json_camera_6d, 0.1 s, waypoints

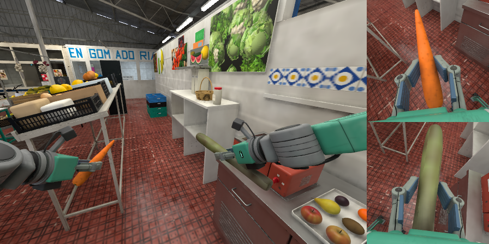R 137 109 466, -42 29 86, 86 -17 47, 36. L -274 130 414, 20 26 94, 97 8 -22, 23. Base. Head -8 20. Camera 1540, 0 -94 -34
{"right": {"position": [0.137, 0.109, 0.466], "rotation": [-0.286, -0.942, 0.175, 0.863, -0.174, 0.474], "gripper": 0.036}, "left": {"position": [-0.274, 0.130, 0.414], "rotation": [0.139, -0.961, 0.239, 0.971, 0.085, -0.224], "gripper": 0.023}, "base": [0.000, 0.000, 0.000], "head": [-0.140, 0.348]}

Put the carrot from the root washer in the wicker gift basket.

{"right": {"position": [0.137, 0.109, 0.466], "rotation": [-0.290, -0.942, 0.172, 0.859, -0.176, 0.481], "gripper": 0.026}, "left": {"position": [-0.273, 0.129, 0.414], "rotation": [0.140, -0.961, 0.239, 0.971, 0.085, -0.225], "gripper": 0.000}, "base": [0.096, 0.004, -0.050], "head": [-0.138, 0.348]}
